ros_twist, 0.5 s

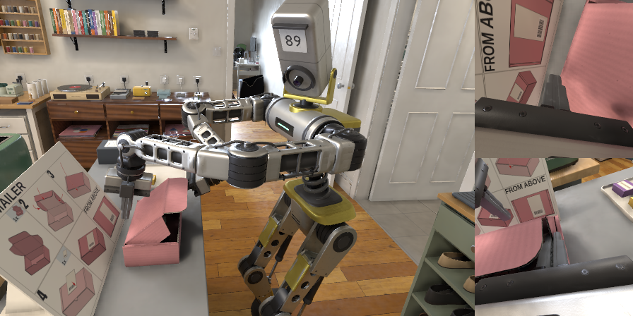R 470 -24 101, 89 -20 -41, -24 -97 -4, 2. L 604 63 103, 19 -6 -98, -97 16 -20, 0. Base. Camera 569 800 574, -33 -86 -40, -94 34 4

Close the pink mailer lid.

right_twist: {linear: {x: -0.015, y: 0.005, z: 0.007}, angular: {x: 0.00, y: 0.01, z: 0.00}}
right_gripper: {position: 0.028}
left_twist: {linear: {x: -0.005, y: -0.028, z: -0.058}, angular: {x: 0.01, y: -0.18, z: -0.05}}
left_gripper: {position: 0.000}
cmd_vel: {linear: {x: 0.000, y: 0.000}, angular: {z: 0.000}}
